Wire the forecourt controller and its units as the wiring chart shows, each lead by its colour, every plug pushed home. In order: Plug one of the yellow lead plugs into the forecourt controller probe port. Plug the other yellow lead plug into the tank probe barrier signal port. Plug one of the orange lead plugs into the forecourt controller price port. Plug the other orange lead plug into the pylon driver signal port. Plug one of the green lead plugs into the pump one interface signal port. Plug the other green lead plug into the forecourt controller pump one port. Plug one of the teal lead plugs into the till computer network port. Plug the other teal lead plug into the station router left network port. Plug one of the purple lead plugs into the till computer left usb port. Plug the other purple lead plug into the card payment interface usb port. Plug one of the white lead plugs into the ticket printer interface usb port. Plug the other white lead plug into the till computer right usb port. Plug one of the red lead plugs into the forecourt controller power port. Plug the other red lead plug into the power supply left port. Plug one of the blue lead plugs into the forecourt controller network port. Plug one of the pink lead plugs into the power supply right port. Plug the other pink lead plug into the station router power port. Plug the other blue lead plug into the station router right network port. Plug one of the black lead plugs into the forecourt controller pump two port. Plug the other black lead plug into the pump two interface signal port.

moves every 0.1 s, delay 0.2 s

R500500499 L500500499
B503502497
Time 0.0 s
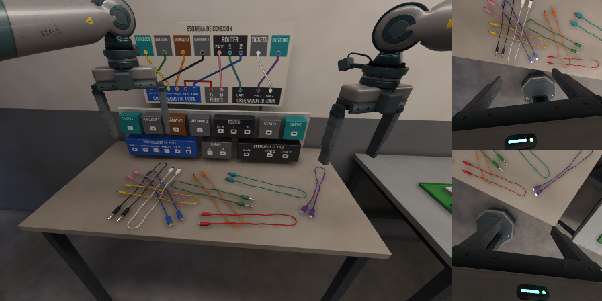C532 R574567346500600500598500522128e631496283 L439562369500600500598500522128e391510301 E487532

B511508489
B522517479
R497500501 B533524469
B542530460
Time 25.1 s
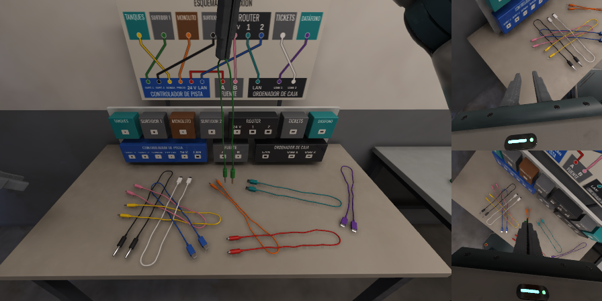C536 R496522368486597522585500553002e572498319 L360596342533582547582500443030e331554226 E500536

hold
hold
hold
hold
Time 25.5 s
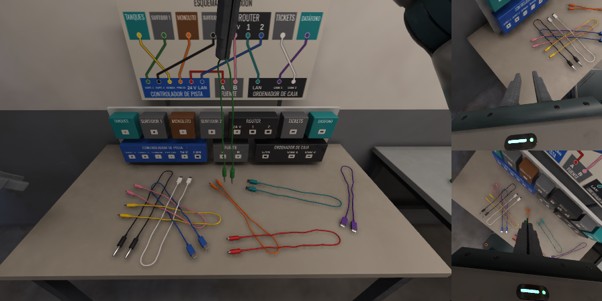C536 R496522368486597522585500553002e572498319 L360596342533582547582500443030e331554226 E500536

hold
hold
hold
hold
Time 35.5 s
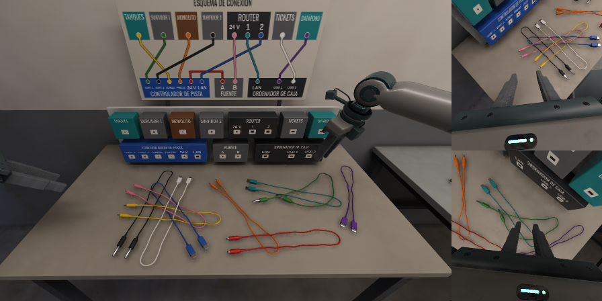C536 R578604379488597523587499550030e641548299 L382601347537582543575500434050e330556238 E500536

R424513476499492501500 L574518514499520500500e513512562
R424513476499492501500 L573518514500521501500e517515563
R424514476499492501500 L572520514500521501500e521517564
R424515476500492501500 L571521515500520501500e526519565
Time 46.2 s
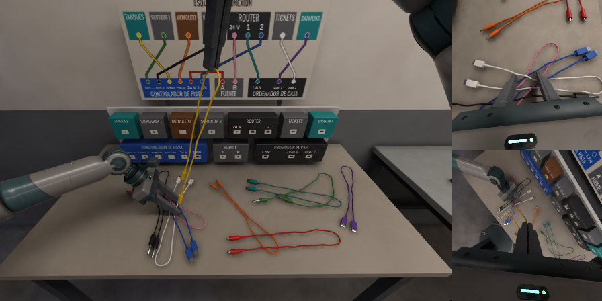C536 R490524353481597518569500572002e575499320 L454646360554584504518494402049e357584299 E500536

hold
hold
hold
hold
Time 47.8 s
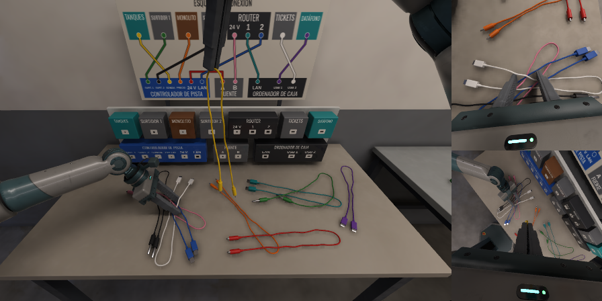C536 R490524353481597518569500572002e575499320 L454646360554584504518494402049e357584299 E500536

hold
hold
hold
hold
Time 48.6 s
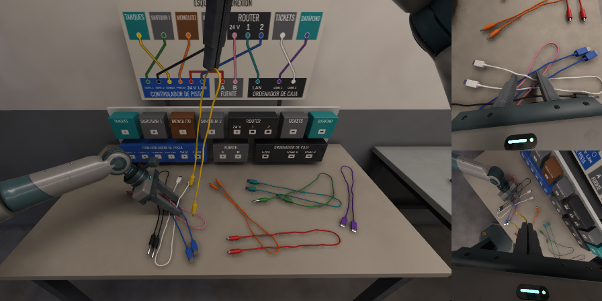C536 R490524353481597518569500572002e575499320 L454646360554584504518494402049e357584299 E500536

hold
hold
hold
hold
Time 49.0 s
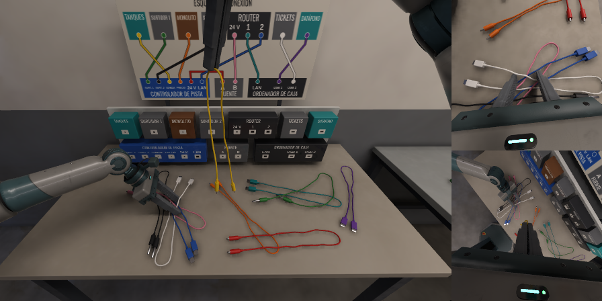C536 R490524353481597518569500572002e575499320 L454646360554584504518494402049e357584299 E500536

hold
hold
hold
hold
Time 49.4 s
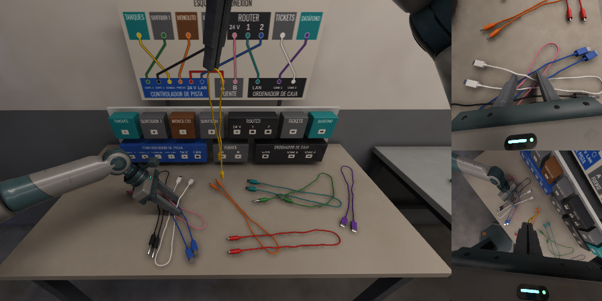C536 R490524353481597518569500572002e575499320 L454646360554584504518494402049e357584299 E500536

hold
hold
hold
hold
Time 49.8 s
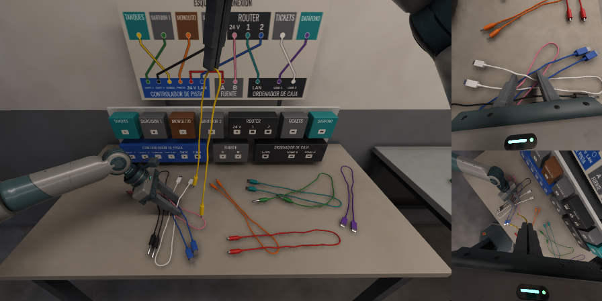C536 R490524353481597518569500572002e575499320 L454646360554584504518494402049e357584299 E500536

hold
hold
hold
hold
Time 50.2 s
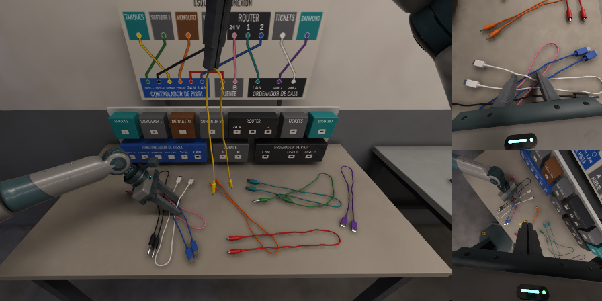C536 R490524353481597518569500572002e575499320 L454646360554584504518494402049e357584299 E500536

hold
hold
hold
hold
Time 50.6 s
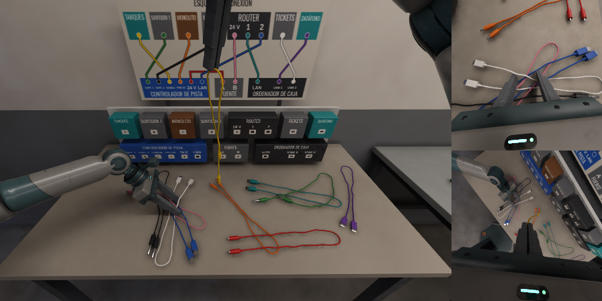C536 R490524353481597518569500572002e575499320 L454646360554584504518494402049e357584299 E500536

hold
hold
hold
hold
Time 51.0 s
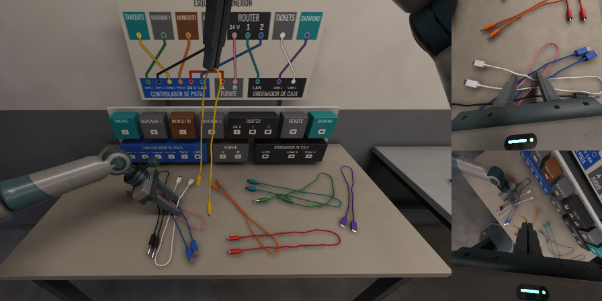C536 R490524353481597518569500572002e575499320 L454646360554584504518494402049e357584299 E500536

hold
hold
hold
hold
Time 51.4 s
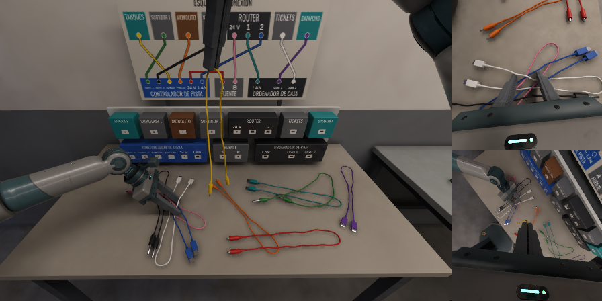C536 R490524353481597518569500572002e575499320 L454646360554584504518494402049e357584299 E500536

hold
hold
hold
hold
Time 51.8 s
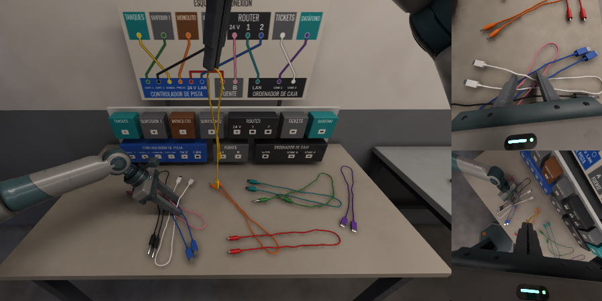C536 R490524353481597518569500572002e575499320 L454646360554584504518494402049e357584299 E500536

hold
hold
hold
hold
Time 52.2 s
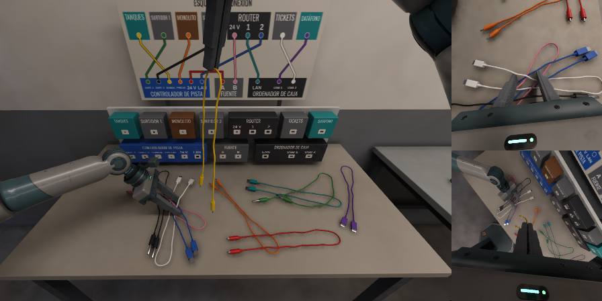C536 R490524353481597518569500572002e575499320 L454646360554584504518494402049e357584299 E500536

hold
hold
hold
hold
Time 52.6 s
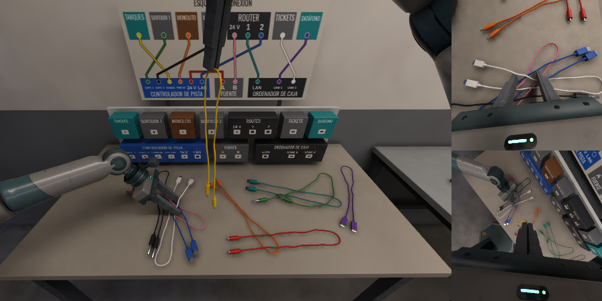C536 R490524353481597518569500572002e575499320 L454646360554584504518494402049e357584299 E500536

R498500501500502500500 L494494499499500501480
R495500503500505500500 L486482498499499501500
R490501505500508500500 L471467497500496500500
R486501505500511500500 L459456494501493500500
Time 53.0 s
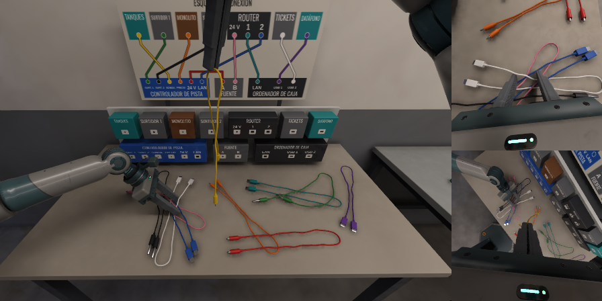C536 R490524354481597518570500572002e574499320 L454645360553585504518494402035e357584299 E500536

R481501507501515500500 L448452491501489499500
R477501509501518500500 L441454488501486499500
R472502512501522500500 L436456487501484499500
R469502515501525500500 L434459486502483500500e469471443
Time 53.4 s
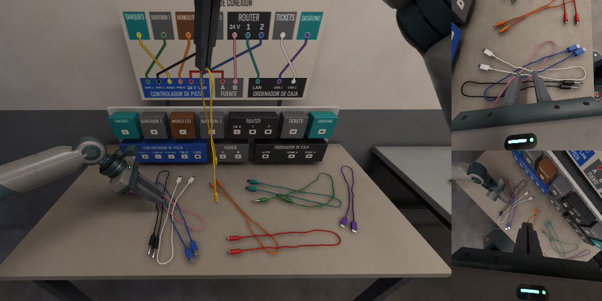C536 R484525357485597520581500559002e567497320 L437630358553584511529495404029e346575286 E500536

R465502517501528500500 L432462485502481500500e471471438
R462503519501531500500 L432463485502480500500
R462505518501531500500e438496489 L431464484502480500500
R463507517501529500500e439499488 L431465484502480500500
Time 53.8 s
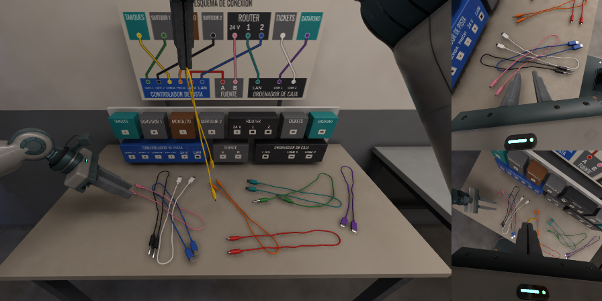C536 R473526363492597524595500531002e550495318 L414616354549584524549497413029e336565266 E500536

R468512515501525500500 L430465484502480500500
R473517513501522501500 L430466483502480500500
R478522511501519501500 L430465484502482500500
R482526509501516501500 L431466484501483500500
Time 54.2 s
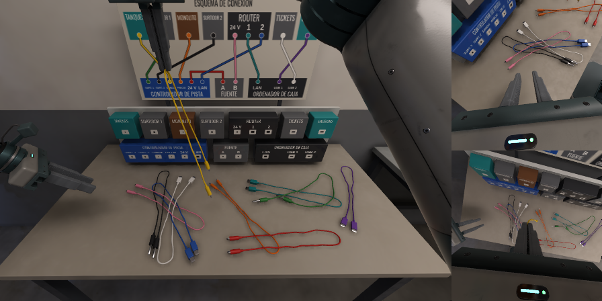C536 R461529368500597525600499501002e531496315 L391605349542583537568498426029e331558246 E500536

R486529507501512500500 L437469485501486501500
R493531504501509500500 L446474486501489501500
R516529499 L461481490501493501500
R541526493e557501519 L474487493500496500500
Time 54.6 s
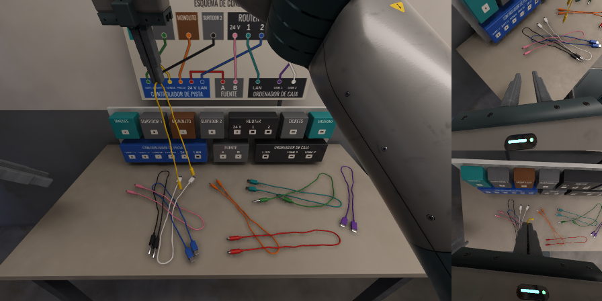C536 R456537371504597525599500486002e524499315 L371595345536582544579499438029e331555234 E500536

R561524490e577498519 L485491496
R568526487e580501516 L493495497500499501500
R566530487e576507513
R563534487e571512510
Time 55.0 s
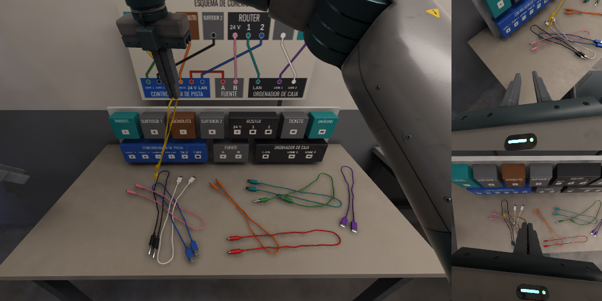C536 R468546370504596527598500482002e539501320 L361591343534582546581499442029e330553229 E500536

R562537487e568515507 L500500499
R561539488e565518505
R560541488e562519502
R558542489
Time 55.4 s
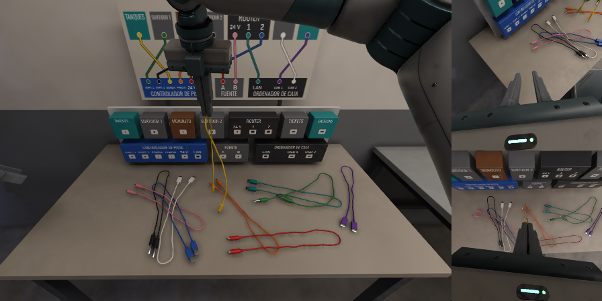C536 R491559365504596527598500483002e570505324 L361591342533582547582500442029e331553228 E500536

R557544488
R555546489
R554548489
R552550490
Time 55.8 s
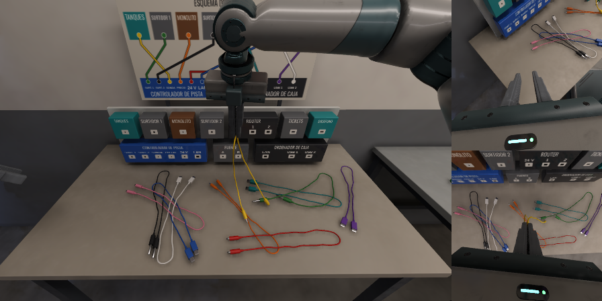C536 R510574362504596526598500483002e590513324 L361591342533582547582500442029e330553228 E500536

R550552490
R548553490e546531489
R547554490e542531488
R545556491e540532487
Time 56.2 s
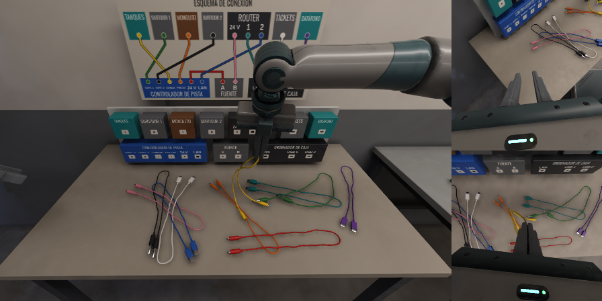C536 R525589359504596526598500483002e602521322 L361591343533582547582500442029e330553228 E500536

R542558491
R539560492
R535562493
R532564493
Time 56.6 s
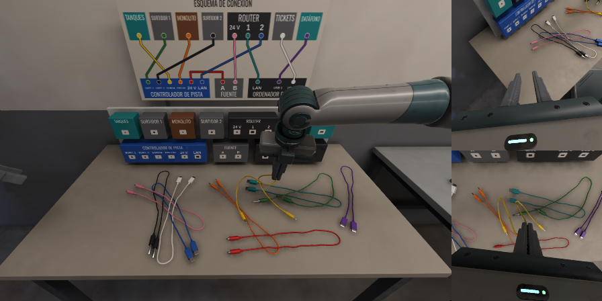C536 R541611356504596526598500483002e619535317 L361591343533582547582500442029e330553228 E500536

R527563494e519536491
R520558495
R513548496500500500500
R508537497
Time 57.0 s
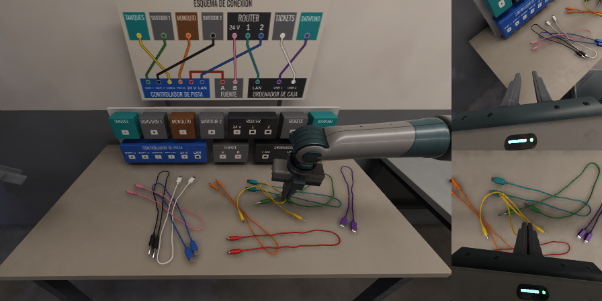C536 R550632355505597526598500483002e626548313 L361591343533582547582500442029e330553228 E500536

R505526498
R502518499
R501513499500500500528
R500509499
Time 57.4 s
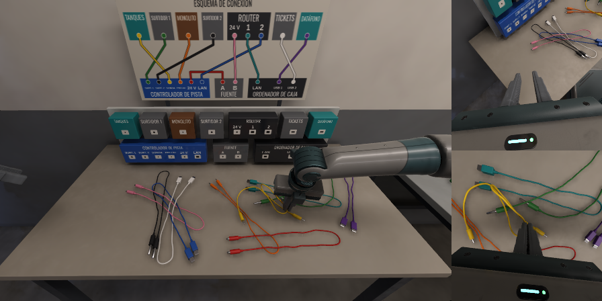C536 R552642354505597526598500482002e627555313 L361591343533582547582500442029e330553228 E500536

R501506499
hold
hold
hold
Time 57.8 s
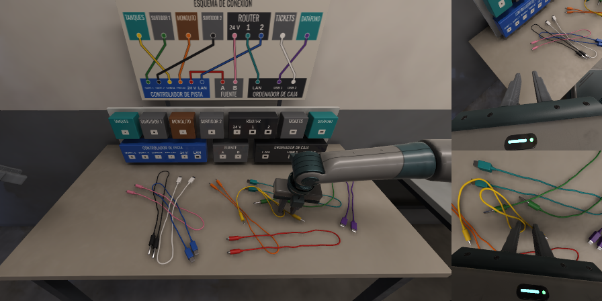C536 R552645354505597525598500483030e627556313 L361591343533582547582500442029e330553228 E500536

R500500499
hold
hold
R500488499
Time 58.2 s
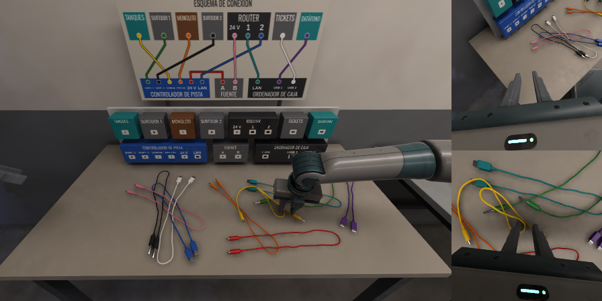C536 R552645354505597525598500482030e627556313 L361591343533582547582500442029e330553228 E500536

R500475498e501482498 L500499499
R499458496
R499450493
R499450493
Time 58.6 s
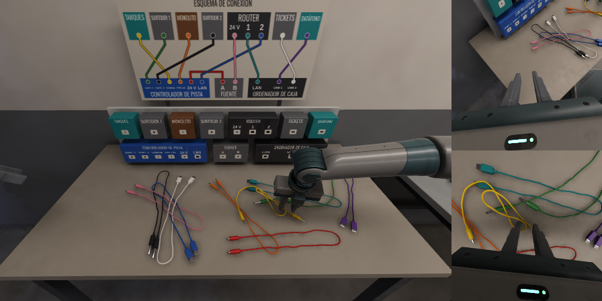C536 R552640354505597526598500482030e627554313 L360591343533582547582500442029e330553228 E500536

R500458493
R500473495
hold
hold
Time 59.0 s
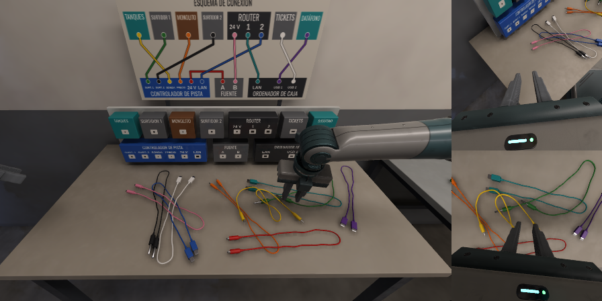C536 R552623352505597526598500483030e629543311 L360590343533582547582500442029e330553229 E500536

R501499500
hold
hold
hold
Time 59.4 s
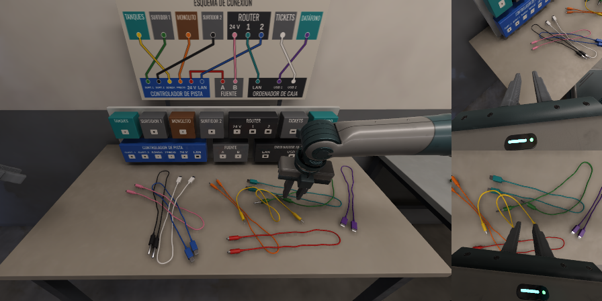C536 R552622352505597525598500483030e629543310 L360590343533582547582500442029e330553229 E500536

hold
hold
hold
hold
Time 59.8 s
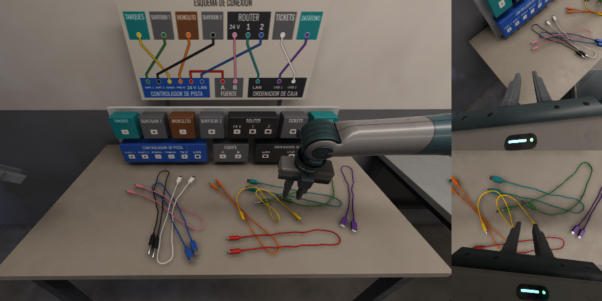C536 R552622352505597525598500483030e629543310 L360590343533582547582500442029e330553229 E500536

hold
R495490496500500500494 L510503504
R487481494500499500500 L520508512500499500500
R467476495500496500500e477480516 L534514523499498500500
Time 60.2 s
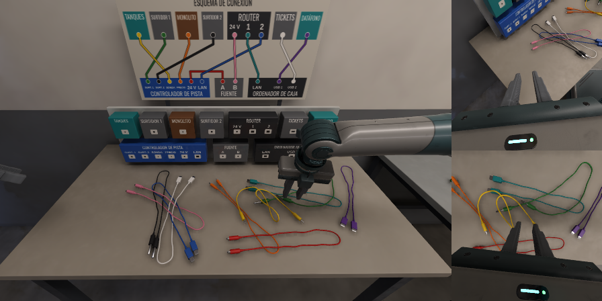C536 R552622352505597525598500482029e629543310 L360590343533582547582500442029e330553229 E500536

R447479498500491500500e461480527 L542518533497497501500
R430485502500487500500e445484536 L549521542496496502500
R421492504500483500500e438490538 L552523547495494503500
R418497506500480501500e435494535 L553523549494493504500
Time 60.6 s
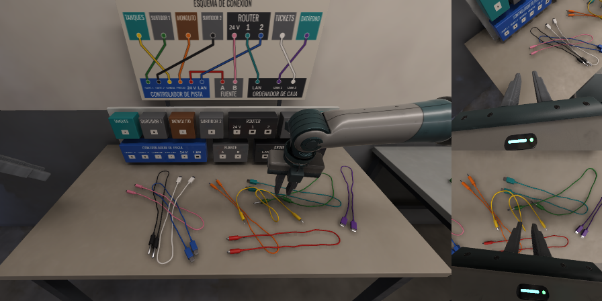C536 R540615351503597526599500488024e622538315 L371595351531583546583500444029e330555237 E500536

R418499506500478501500 L553522550494493505500e520516582
R419501507500476501500 L551522551493492505500e526512583
R418503507500475501500 L550522552493492505500e533511583
R419505508500475501500 L549523552493491504500
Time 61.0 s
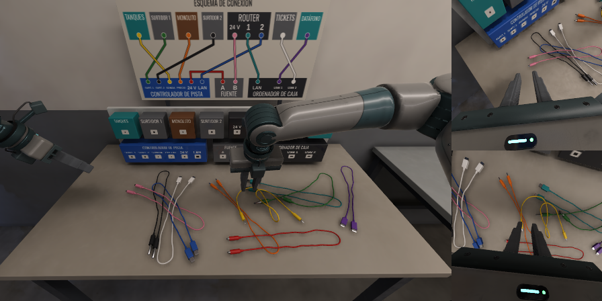C536 R509613354497597525599499515024e595535329 L391604369523588541587499451029e337562269 E500536

R419506508501475501500 L548524553493491504500
R419508508501476501500 L547527553492492504500
R419511509501476501500 L546528553492492504500
R420515509501477501500e433519507 L544532552493492503500
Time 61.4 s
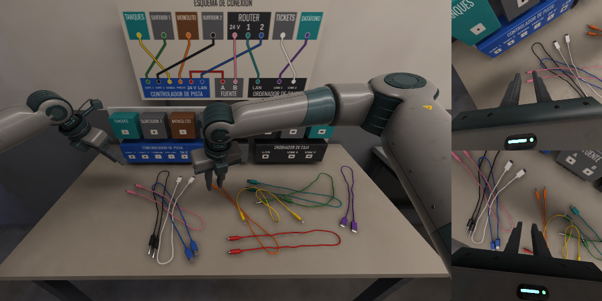C536 R482616357490597523591500542024e573538336 L407612387515593534592499460029e351566295 E500536

R424521509501479501500e434523504 L540535550494493503500
R437529507501483501500e445525501 L532539542495494503500
R453535505501487501500e458529500 L523540532497496502500
R473534503501491501500e476527500 L513536519498497501500
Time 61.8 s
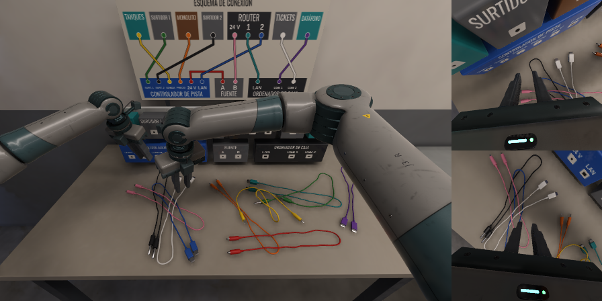C536 R456622360485597519578500563024e550546338 L421624404510596526595499468029e370570315 E500536

R486528502e488521500 L506528509499498501500
R496518500501497501500e499512500 L502517503
hold
L500502499
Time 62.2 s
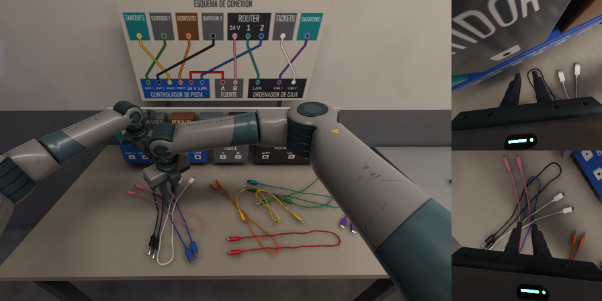C536 R449632361483597518572500569024e544553338 L424635409508597524596500471029e377574319 E500536

hold
hold
hold
R501500500
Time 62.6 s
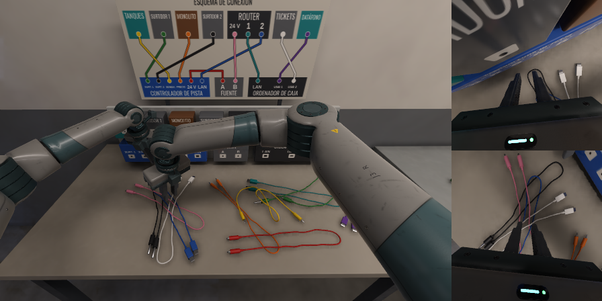C536 R449632361482597518572500570024e544552338 L424634409507597525596500471029e377574319 E500536

R501501500 L501501499500500500485
R501507499 L501507499e501500500
R500514498500499500500 L501514499
R500518498 L501517499
R500518498500498500500 L501518499
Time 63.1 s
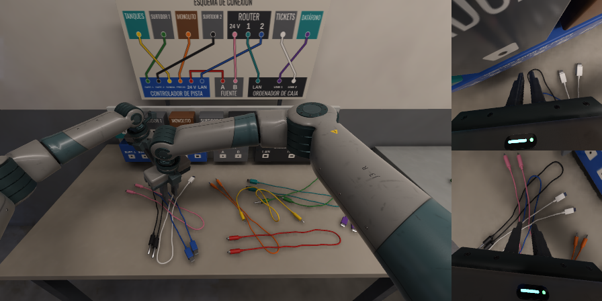C536 R449634361482597518572500570024e544554338 L424637409508597524596500471014e377575319 E500536

R501520499 L501518499
R501523499 L501519499
R501522499 L501517499
R500517499 L501513499
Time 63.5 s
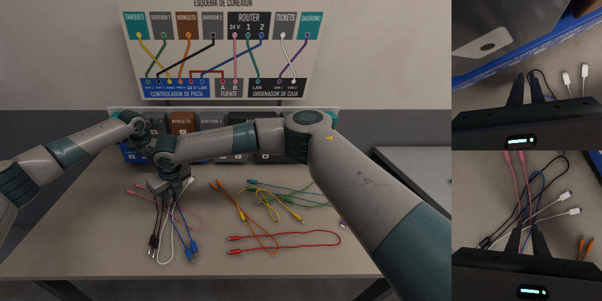C536 R449640360482597518570500571024e543557338 L424642409508597524596500471014e377577319 E500536

R500511499 L501509499
R501506499 L501507499
R501503499 L501505499
hold
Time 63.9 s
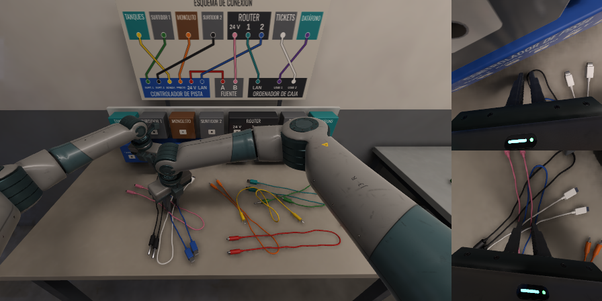C536 R449646360482597518570500571024e543562338 L424647409508597524596500471014e378580319 E500536

hold
hold
L500501499
L500502499
hold
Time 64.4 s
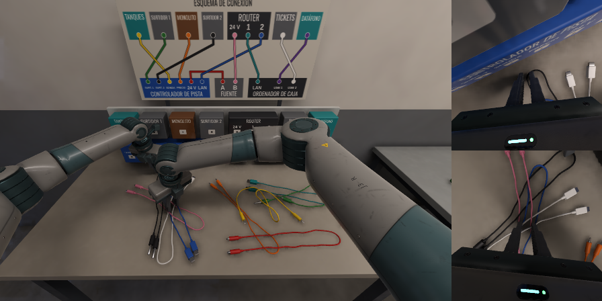C536 R449646361482597518570500571024e543562338 L424648409508597525596500471014e378580319 E500536

hold
L500502499500500500486
hold
hold
hold
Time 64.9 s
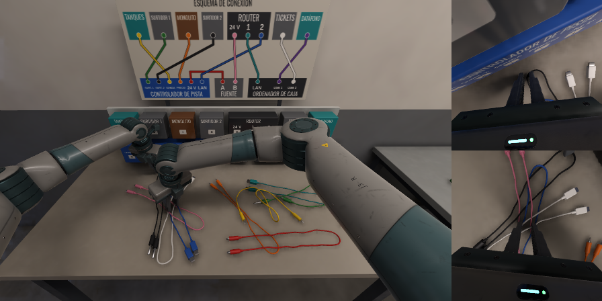C536 R449646361482597518570500571024e543562338 L424648409508597525596500471003e378581319 E500536

hold
hold
R501503499 L501493500
L501483500
R501504499 L501466500
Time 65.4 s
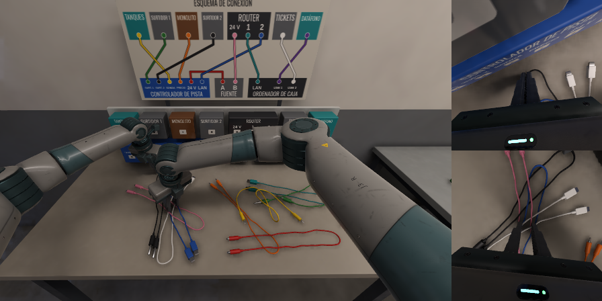C536 R449646361482597518570500571024e543562338 L424648409508597525596500471002e378581319 E500536

L500453499
L500444499501500500500e496472503
L500441499e497470503
L501439499501500500500e498468503
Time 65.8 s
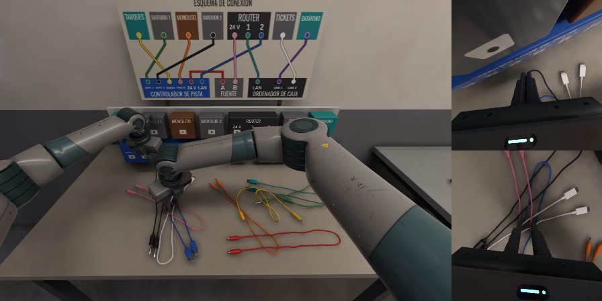C536 R448646361482597518570500571024e543562338 L424635409508597525596500471002e377574319 E500536

L501438500501500499500
L501438500502500499500
L500438500503500499500
L500438499503500499500
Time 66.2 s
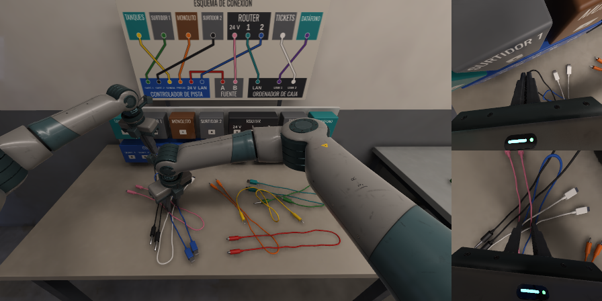C536 R448646361482597518570500571024e543562338 L424617409508596526596500471002e376567320 E500536

L501438499503500499500
L501437499504500499500
L501438499504500499500e503469501
L501437499505500499500e503468500
